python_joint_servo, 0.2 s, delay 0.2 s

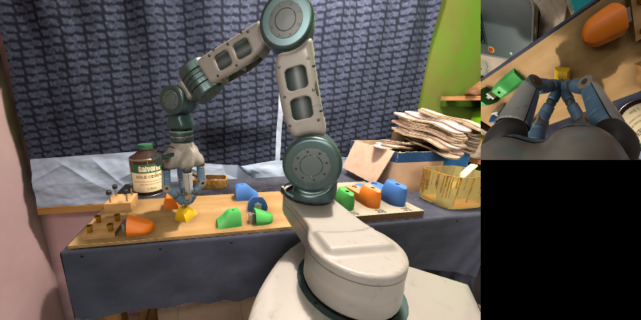R joints 51 -64 6 119 0 55 47, 475 -57 67, 0 -1 -100, 83 -55 0, 2, tips 0 -11 156, 10 0 156, 0 10 158, -10 0 157. Torso joints 447. Base. Camera 55 339 324, 51 -82 -25, -85 -53 1
arm.servo_j([0.890, -1.123, 0.111, 2.077, 0.009, 0.955, 0.814])
arm.gripper.move(0.002)
arm.move_thumb(0.000, -0.011, 0.156)
arm.move_index(0.010, 0.000, 0.156)
arm.move_middle(0.000, 0.010, 0.158)
arm.move_ring(-0.010, 0.000, 0.157)
torso.move(0.447)
base.move(0.000, 0.000, 0.000)

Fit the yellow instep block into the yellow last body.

arm.servo_j([0.887, -1.111, 0.116, 2.070, -0.007, 0.955, 0.847])
arm.gripper.move(0.038)
arm.move_thumb(0.000, -0.032, 0.158)
arm.move_index(0.033, 0.000, 0.157)
arm.move_middle(0.000, 0.032, 0.157)
arm.move_ring(-0.033, 0.000, 0.157)
